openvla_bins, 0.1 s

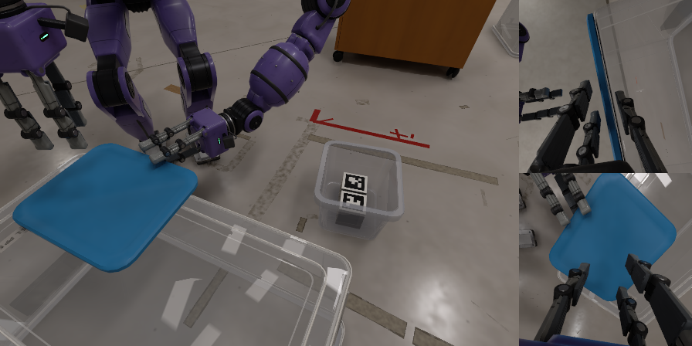R -308 -75 460, 2 71 71, 1 71 -71, 49. L -224 -34 634, -77 46 -43, 2 70 71, 32. Camera 782, -2 -70 -71

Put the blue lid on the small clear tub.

128 128 128 128 128 128 98 125 130 126 128 128 128 64
